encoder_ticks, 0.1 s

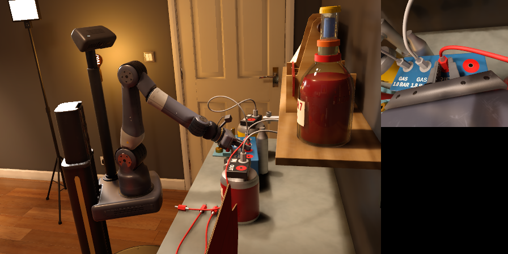R joints 27 15 109 91 22 -105, 543 -150 168, 86 -2 -51, -2 -100 1, 20. Torso joints 398. Base. Camera 171 -1407 733, 11 94 -34, 99 -14 -8
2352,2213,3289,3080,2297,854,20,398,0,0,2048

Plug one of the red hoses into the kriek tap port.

2352,2214,3289,3081,2296,853,33,398,0,0,2048
